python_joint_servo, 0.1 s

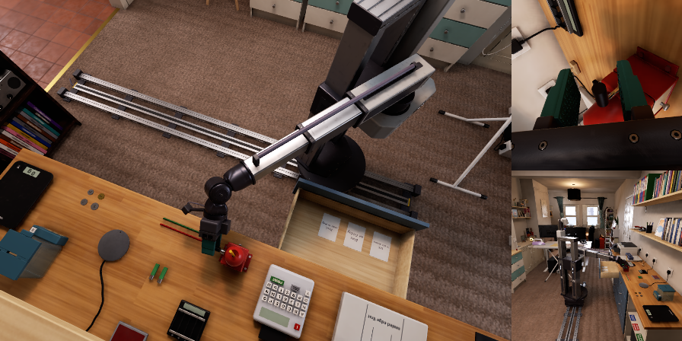R joints 98 184 184 44 -57 -144, 40 -873 277, 51 -62 -60, -29 54 -79, 41. Torso joints 535. Base. Camera 184 -839 1094, -28 26 -92, 66 76 2
arm.servo_j([1.705, 0.184, 0.184, 0.769, -0.995, -2.511])
arm.gripper.move(0.041)
torso.move(0.535)
base.move(0.000, 0.000, 0.000)

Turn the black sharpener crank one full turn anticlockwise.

arm.servo_j([1.702, 0.184, 0.184, 0.762, -1.001, -2.498])
arm.gripper.move(0.011)
